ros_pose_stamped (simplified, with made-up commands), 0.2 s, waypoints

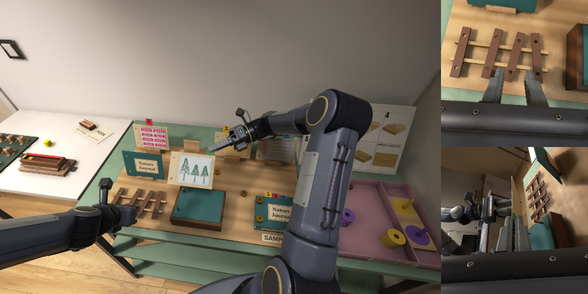R 512 -210 202, 10 96 -26, 42 -27 -86, 1. L 464 90 103, 54 -30 -78, -50 -87 -1, 28. Base. Camera 47 -34 713, 64 -29 -71, -41 -91 0
right_pose: {position: {x: 0.5118, y: -0.2100, z: 0.2017}, orientation: {x: -0.779, y: -0.143, z: -0.171, w: 0.586}}
right_gripper: {position: 0.0012}
left_pose: {position: {x: 0.4640, y: 0.0902, z: 0.1030}, orientation: {x: 0.912, y: -0.243, z: 0.320, w: 0.082}}
left_gripper: {position: 0.0280}
base: {forward: 0.0000, left: 0.0000, turn_left: 0.000}

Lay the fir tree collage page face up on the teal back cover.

right_pose: {position: {x: 0.4895, y: -0.2110, z: 0.1817}, orientation: {x: -0.761, y: -0.096, z: -0.119, w: 0.630}}
right_gripper: {position: 0.0001}
left_pose: {position: {x: 0.4741, y: 0.0638, z: 0.1030}, orientation: {x: 0.911, y: -0.240, z: 0.327, w: 0.078}}
base: {forward: 0.0002, left: -0.0002, turn_left: 0.000}
